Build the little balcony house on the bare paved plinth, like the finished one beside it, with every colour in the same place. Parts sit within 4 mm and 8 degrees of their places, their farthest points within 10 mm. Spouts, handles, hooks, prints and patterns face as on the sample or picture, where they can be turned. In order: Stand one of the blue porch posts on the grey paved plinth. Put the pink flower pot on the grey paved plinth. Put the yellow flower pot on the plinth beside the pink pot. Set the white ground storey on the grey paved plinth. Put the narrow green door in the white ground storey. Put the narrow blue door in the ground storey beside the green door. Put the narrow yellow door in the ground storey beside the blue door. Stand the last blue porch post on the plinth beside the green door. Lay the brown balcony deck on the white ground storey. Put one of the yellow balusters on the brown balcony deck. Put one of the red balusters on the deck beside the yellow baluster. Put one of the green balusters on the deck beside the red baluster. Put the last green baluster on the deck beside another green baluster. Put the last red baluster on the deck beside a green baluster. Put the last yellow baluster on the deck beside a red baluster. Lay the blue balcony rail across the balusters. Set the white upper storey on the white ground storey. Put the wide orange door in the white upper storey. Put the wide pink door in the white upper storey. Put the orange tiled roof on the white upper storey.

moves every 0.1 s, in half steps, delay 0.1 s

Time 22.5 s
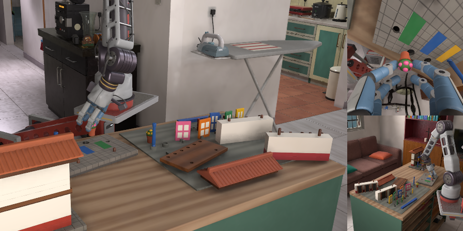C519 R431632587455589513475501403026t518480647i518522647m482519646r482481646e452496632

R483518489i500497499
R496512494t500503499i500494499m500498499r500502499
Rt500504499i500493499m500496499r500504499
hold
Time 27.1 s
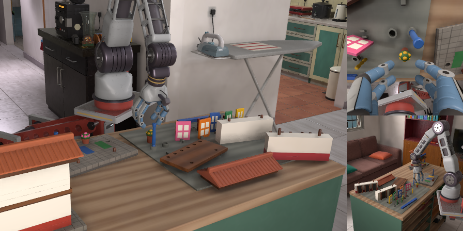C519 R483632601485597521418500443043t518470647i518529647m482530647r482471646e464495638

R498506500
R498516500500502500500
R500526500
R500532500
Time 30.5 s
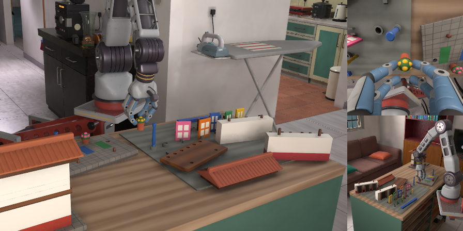C519 R469626595486597521416500445025t518479647i518521647m482516645r482482645e456493640

R399484463500504500500
R397488461500504500500i500493498
R399490461500504502500t500504498i500495498m500501500r500499500
R399494461500504502500t500503499i500496499m500503501r500497501
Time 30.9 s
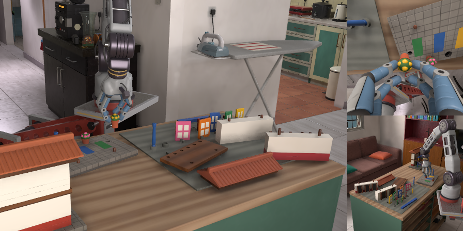C519 R448623587487597522415501448025t518479647i518520647m482515645r482484645e448493638

R399500459t500502499i500497499
R399510461498502502500t500503499i500495498m500501500r500499500
R403520463498504502500t500504499i500493498m500498499r500502500
R417532468t500505499i500492498m500497499r500503499
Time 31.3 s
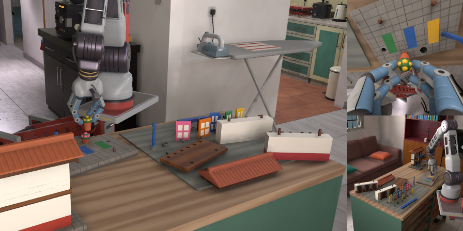C519 R430624581488597522414501450025t518479647i518520646m482517646r482482645e442495634

R436544475t500506498i500491498m500496499r500504499
R461548485498500500500i500492498m500498499
R481542491t500505498i500493498r500501500
R494528496t500504499i500494499m500502501r500498501
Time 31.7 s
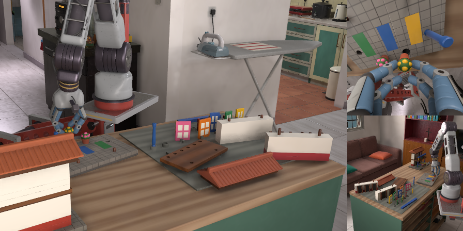C519 R418634576488597522413500451024t518479646i518520647m482513644r482486644e435500623

R498514500i500495499m500503501r500497501
Rt500503499
Ri500495498m500502500r500498500
Ri500496498m500502500r500498500
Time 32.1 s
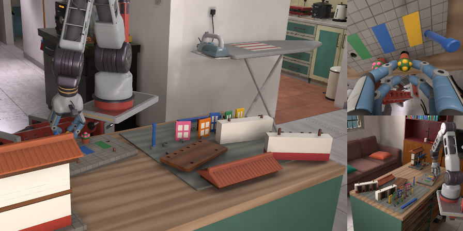C519 R417636576488597522413500451025t518479647i518520647m482516645r482483645e435501622

R500502498i500495498m500501500r500499500
R500506498t500505499i500493498m500498500r500502500
R500510498t500507498i500490497m500495498r500505498
R500512500t500508498i500489497m500494498r500506498
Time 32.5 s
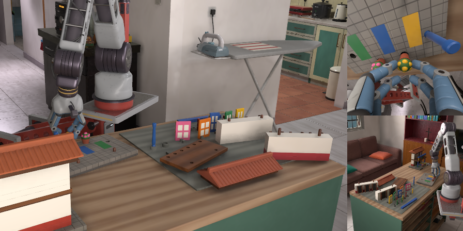C519 R417636575488597521413500451025t518479647i518520646m482516645r482483645e435501621

R500512500t500507498i500490497m500497499r500503499
R500512500t500506498i500492497m500500501r500500501
R500512500t500504498i500493498m500503501r500497501
R500514500t500503499i500495499m500504501r500496501
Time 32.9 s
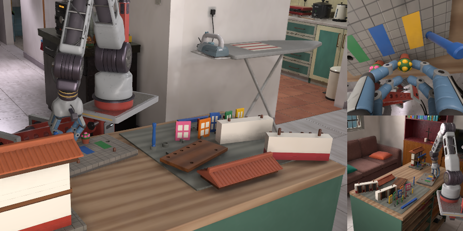C519 R417639575488597522413500451024t518479646i518520646m482513644r482486645e434503619

R500510500i500496499m500504501r500496501
Rt500504499i500495499m500502501r500498501
Rt500505499i500492498m500499500r500501500
Rt500506498m500497499r500503499
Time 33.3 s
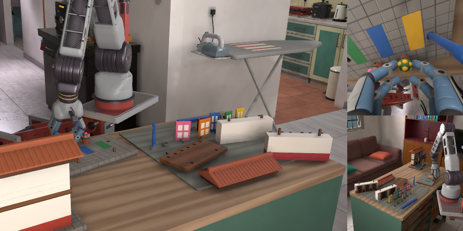C519 R417641575488597521413500451025t518479646i518520647m482516645r482483645e434503618

hold
R500502500t500505499i500494498m500499500r500500499
R500506500t500504499m500501500r500498500
R500508500m500502501r500498501
Rt500504499i500495499m500502501r500498501
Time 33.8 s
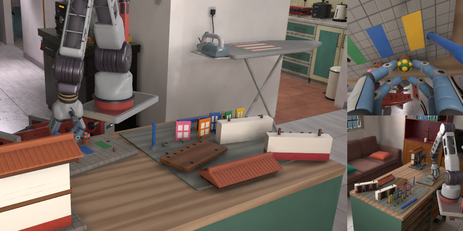C519 R417641575488597521413500451024t518479647i518520646m482514645r482484644e434504618

Rm500501500
Rr500501500
Rr500501500
Rr500500499
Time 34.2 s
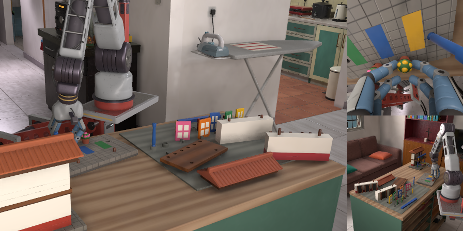C519 R417642575488597521413500451024t518480647i518520646m482515645r482483645e434504617

R500506498
R500508498
hold
Rt500504499i500495499m500499500r500501501
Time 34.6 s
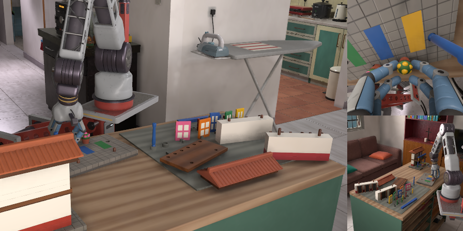C519 R417643575488597521413500451023t518480646i518519646m482515645r482483644e434504617

hold
hold
R500500500t500502499i500497499
R500498500t500499500i500500499m500501500r500499499
Ri500501500
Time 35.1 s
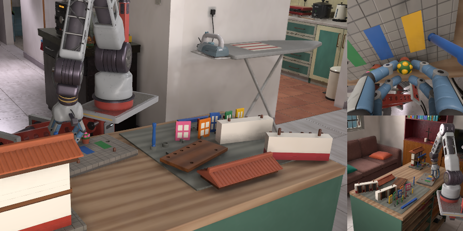C519 R417642575488597521413500451024t518480646i518519646m482515645r482484645e434504617

Rt500499500m500502500r500498500
Rt500499500i500501500m500502500r500497500
R500498500t500499500i500501500m500502500
R500490500t500495500i500505500m500506500r500494500
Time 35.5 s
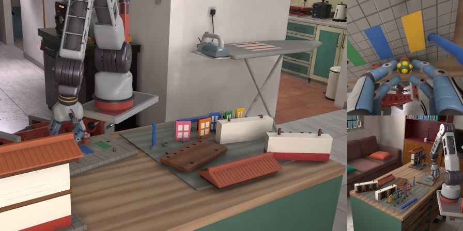C519 R417642575488597521413500451026t518478647i518521646m482517645r482481645e434504617

R500480500t500492500i500509500m500511501r500490501
R500472502m500511501
R500468502m500508501r500494501
R500478500m500504501r500497501
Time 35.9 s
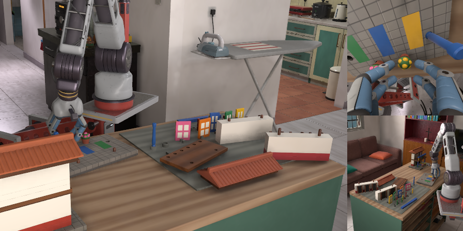C519 R417638575488597521413500451041t518471647i518528646m482527646r482473645e434502619

R500492500
hold
hold
R504484500t500496500i500504500m500504500r500496500
R510464499t500493500i500507500m500507500r500492500
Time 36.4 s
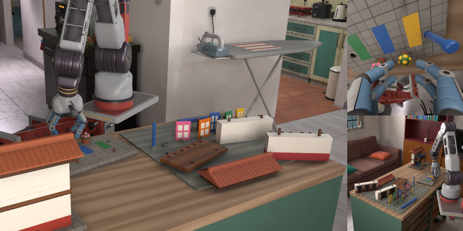C519 R417636575488597522413500451043t518470647i518530646m482529646r482471646e435501622

R530446500500496500500t500490500i500510500m500510500r500490500
R554442502498490500500i500508500m500508500r500492500
R581448504498486498500
R599460505498484496500
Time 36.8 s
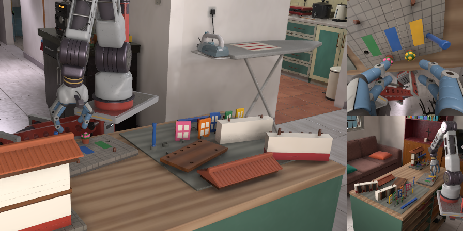C519 R423626575487597520415500448061t518461647i518538646m482538646r482462646e439497629

R608474502498482496500
R610484502498482496500m500501500
R612492502498482496500
R613494504496482496500
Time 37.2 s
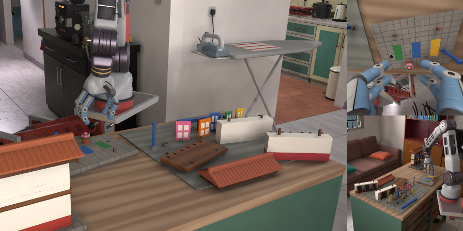C519 R448620576487598516423500437064t518460647i518540646m482540646r482460646e449494636

R611496504496482496500
R611496504498482496500
R612496502498480496500
R612496502498480496500
